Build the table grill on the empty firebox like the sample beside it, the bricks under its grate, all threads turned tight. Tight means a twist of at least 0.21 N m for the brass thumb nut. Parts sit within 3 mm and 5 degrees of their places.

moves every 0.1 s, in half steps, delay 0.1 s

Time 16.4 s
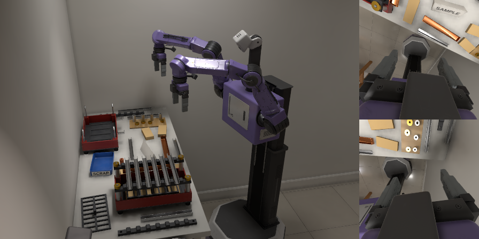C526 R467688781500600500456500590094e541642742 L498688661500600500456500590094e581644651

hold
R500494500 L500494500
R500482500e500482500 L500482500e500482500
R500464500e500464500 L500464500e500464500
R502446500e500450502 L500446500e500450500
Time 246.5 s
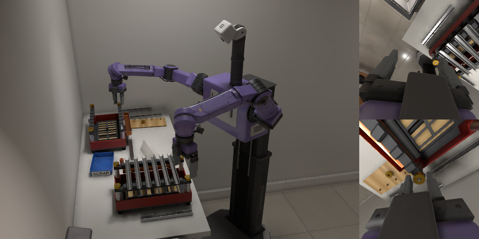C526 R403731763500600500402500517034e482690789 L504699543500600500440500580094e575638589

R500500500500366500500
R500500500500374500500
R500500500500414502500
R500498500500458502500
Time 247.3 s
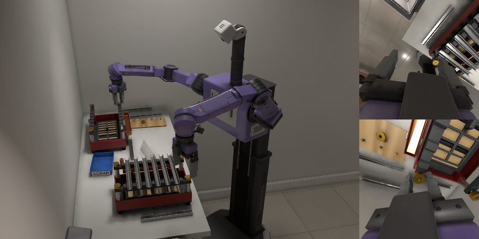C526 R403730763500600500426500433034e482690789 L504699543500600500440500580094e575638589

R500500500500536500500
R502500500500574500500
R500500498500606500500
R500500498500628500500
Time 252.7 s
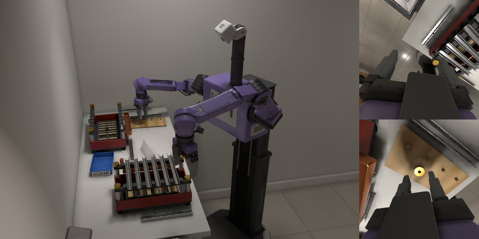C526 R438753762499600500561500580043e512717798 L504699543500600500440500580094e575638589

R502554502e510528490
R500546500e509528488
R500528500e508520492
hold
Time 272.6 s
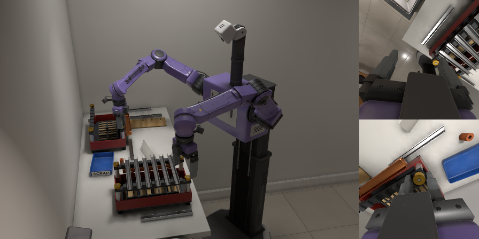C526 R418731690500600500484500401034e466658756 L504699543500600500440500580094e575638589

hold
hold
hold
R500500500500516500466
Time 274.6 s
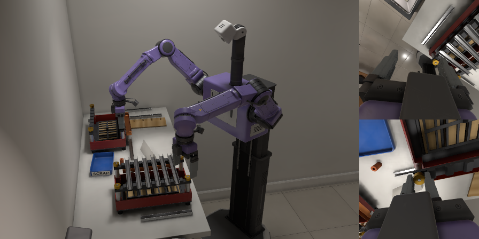C526 R418731690500600500497500600026e478635732 L504699543500600500440500580094e575638589

R500500500502640500500
R500500500502642500500
R500500500500642500500
R500500500502642500500
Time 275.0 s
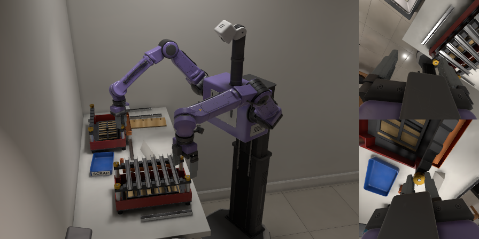C526 R418731690500600500576500565026e482632721 L504699543500600500440500580094e575638589

R500500500502640500500
R500500500502640500500e522506444
R500500500500640500500
R500500500500642500500
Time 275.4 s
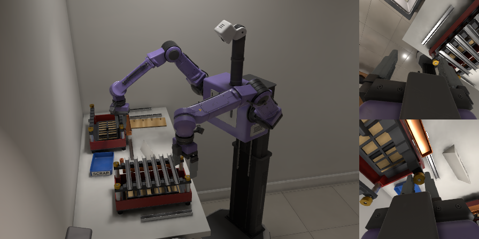C526 R418731690500600500598500482026e487632709 L504699543500600500440500580094e575638589

R500500500502634500500
R500500500502592500500
hold
R500500500500510502500
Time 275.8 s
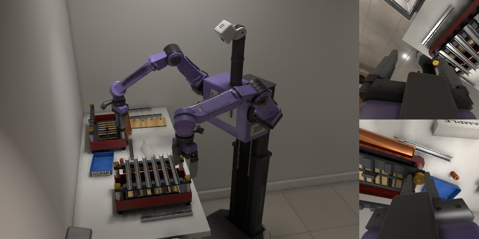C526 R418731690500600500562500421026e490634701 L504699543500600500440500580094e575638589

hold
hold
R500500500500484500510
R500500500500464500508
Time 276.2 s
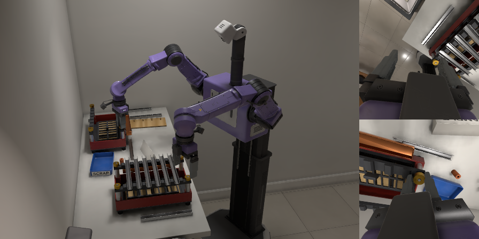C526 R418731690500600500561500421026e490634700 L504699543500600500440500580094e575638589

R500500500500424500500
R500498502500390500500
R500498502500366500500
R500498502500360500500
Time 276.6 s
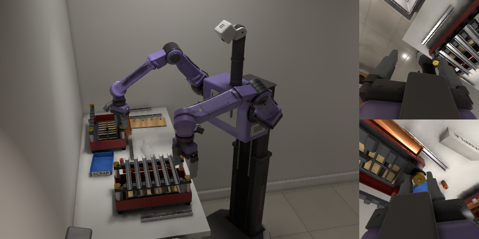C526 R418731690500600500592500460034e489633704 L504699543500600500440500580094e575638589

R500500500500358500500e477492561
R500500498500358500500
R500500500500360500500
R500498500500360500500
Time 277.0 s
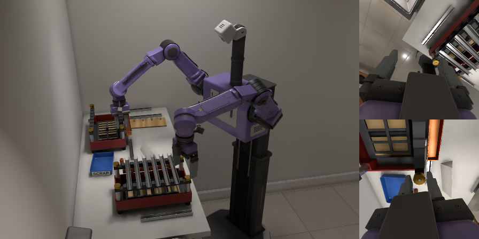C526 R418731689500600500588500547034e485632715 L504699543500600500440500580094e575638588

R502498500500360500500e474508567
R502500500500358500500
R500500500498358500500
R500500500500360500500
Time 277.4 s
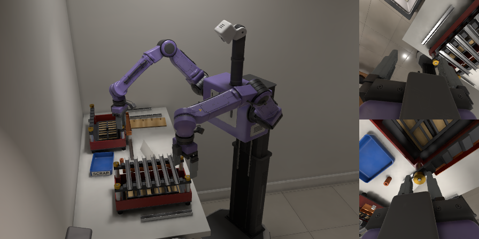C526 R418731689500600500519500598034e480633726 L504699543500600500440500580094e575638588

R500500500500360500500
R500500500500360500500e471534560
R500500500500358500500
R500500502500358500500
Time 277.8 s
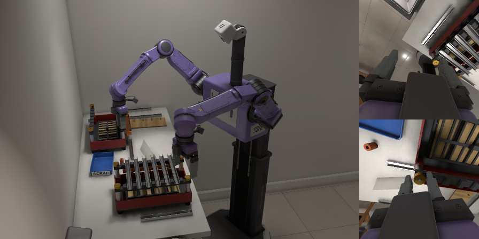C526 R418731689500600500436500577034e475637738 L504699543500600500440500580094e575638589

R500500500500360500500e475542551
R500500500500360500500
R500500500500360500500
R500500500500358500500
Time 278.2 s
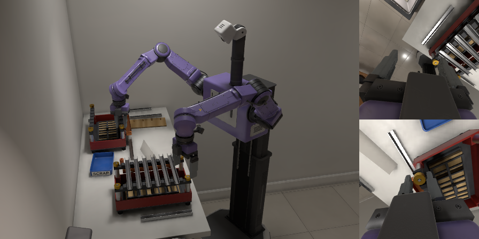C526 R418731689500600500400500498034e471645747 L504699543500600500440500580094e575638589

R502500500500358500500e481546535
R500500500500360500500
R500500502500360500500
R500500500500368500500
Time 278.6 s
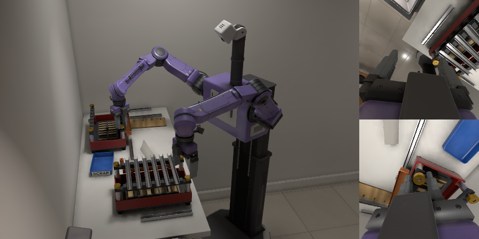C526 R418731689500600500439500421034e467653754 L504699543500600500440500580094e575638589

R500498500498408500500
R500498500498456500500
hold
R502500500
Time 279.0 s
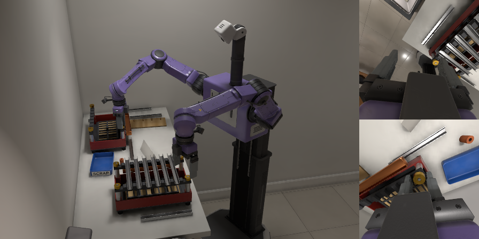C526 R418731690500600500486500401034e466658756 L504699543500600500440500580094e575638589

hold
R500500500500502500466
R500500500500516500500e500500500
R500500500500536500500
R500500500502574500500
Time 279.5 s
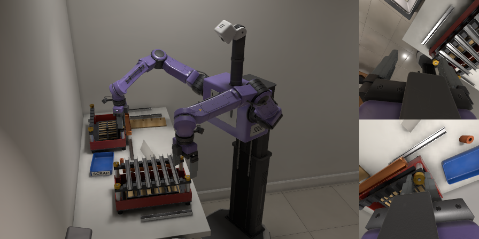C526 R418731690500600500484500401026e466658757 L504699543500600500440500580094e575638589

R500500500502610500500e508472482
R500500500500634500500
R500500500500640500500
R500500500500642500500
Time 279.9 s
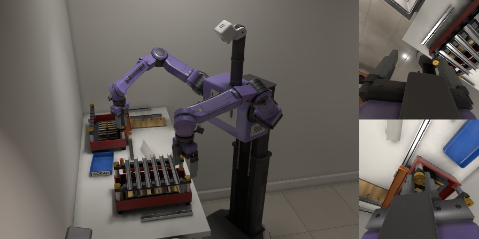C526 R418731690500600500431500428026e467653754 L504699543500600500440500580094e575638589

R500500500502642500500e518456463
R500500500502642500500
R500500500500640500500
R500500500500642500500
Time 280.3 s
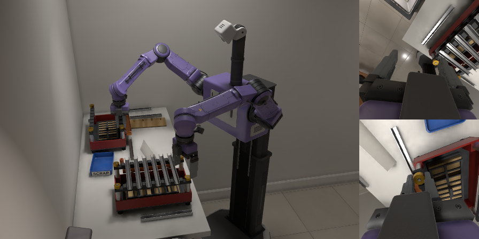C526 R418731690500600500400500509026e471645748 L504699543500600500440500580094e575638589

R502500500500642500500e525462447
R502500500502642500500
R502500500502640500500
R502500500502640500500e527472438
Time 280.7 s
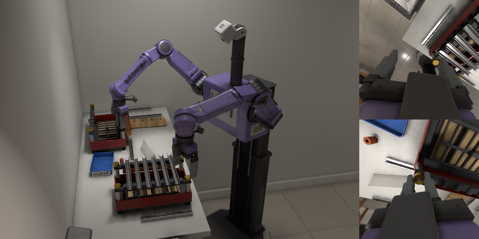C526 R418731690500600500444500583025e475638738 L504699543500600500440500580094e575638589

R502500500500640500500
R502500500500642500500
R502500500502642500500
R502500500502642500500
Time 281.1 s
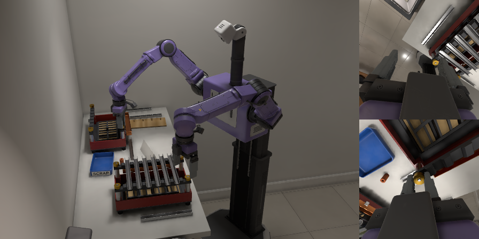C526 R418731690500600500530500596025e480633727 L504699543500600500440500580094e575638589

R502500500502640500500e523496439
R502500500502640500500
R502500500500640500500
R500500500500640500500
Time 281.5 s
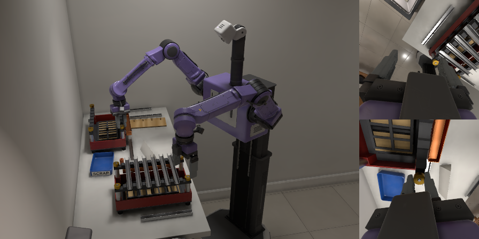C526 R418731690500600500593500537025e485632716 L504699543500600500440500580094e575638589

R500500500500642500500
R500500500502642500500
R500500500502632500500
R500500498502590500500
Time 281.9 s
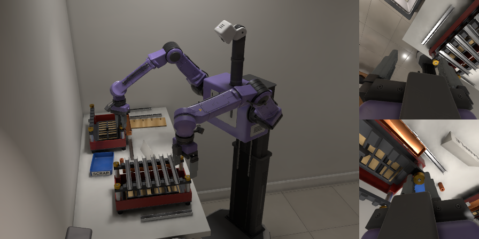C526 R418731690500600499587500450025e489633705 L504699543500600500440500580094e575638589

R500500498500544500500
hold
hold
hold
